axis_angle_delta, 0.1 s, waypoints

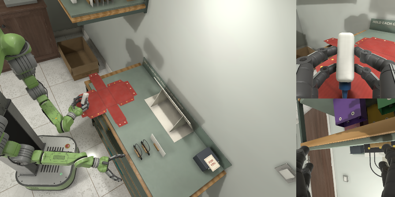R 644 -218 844, 93 -5 -37, 8 99 8, 126, tips 18 -74 147, 18 74 147, -18 74 147, -18 -74 147. L 351 239 899, 34 93 -12, 94 -34 0, 25, tips 18 20 146, 18 -21 146, -18 -20 146, -18 21 146. Base. Camera 621 -559 2108, 13 57 -81, 99 -2 15

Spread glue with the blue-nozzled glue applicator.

right position: 0.0 0.1 0.0; thumb: 0.0 0.0 0.0; index: 0.0 0.0 0.0; middle: 0.0 0.0 0.0; ring: 0.0 0.0 0.0
left position: -1.4 2.4 -1.6; rotation: 0.29 -0.18 0.94 0.2; gripper: 1.0; thumb: 0.0 -1.3 -0.5; index: 0.0 1.9 -0.7; middle: 0.0 1.7 -0.6; ring: 0.0 -1.8 -0.7
base: 0.0 0.0 0.0
